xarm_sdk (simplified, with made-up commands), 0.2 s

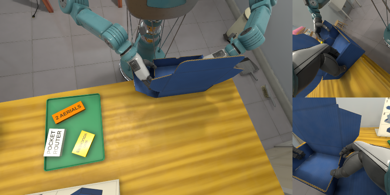R 462 -132 895, 1 71 -70, 100 -6 -5, 62, tips 19 10 125, 23 86 125, 4 88 125. L 473 114 860, 24 -2 -97, 5 100 -1, 16, tips 15 -38 122, 20 -69 124, 4 -68 124. Base. Camera 719 -303 1449, -28 19 -94, 23 97 12
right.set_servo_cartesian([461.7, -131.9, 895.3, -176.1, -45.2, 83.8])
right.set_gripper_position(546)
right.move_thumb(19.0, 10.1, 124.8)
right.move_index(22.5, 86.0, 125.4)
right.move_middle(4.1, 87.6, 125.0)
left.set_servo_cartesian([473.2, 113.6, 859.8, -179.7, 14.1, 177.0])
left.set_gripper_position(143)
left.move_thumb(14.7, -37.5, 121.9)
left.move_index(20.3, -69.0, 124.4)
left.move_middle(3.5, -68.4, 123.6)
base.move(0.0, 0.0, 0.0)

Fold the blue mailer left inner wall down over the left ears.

right.set_servo_cartesian([461.2, -132.0, 889.6, -175.5, -44.6, 83.5])
right.set_gripper_position(578)
right.move_thumb(14.9, 6.9, 124.7)
right.move_index(21.5, 87.3, 125.8)
right.move_middle(4.1, 87.3, 125.2)
left.set_servo_cartesian([473.4, 118.0, 858.9, -180.0, 13.8, 177.0])
left.set_gripper_position(11)
left.move_thumb(18.9, -60.8, 111.2)
left.move_index(20.6, -50.2, 118.6)
left.move_middle(4.1, -58.6, 119.9)
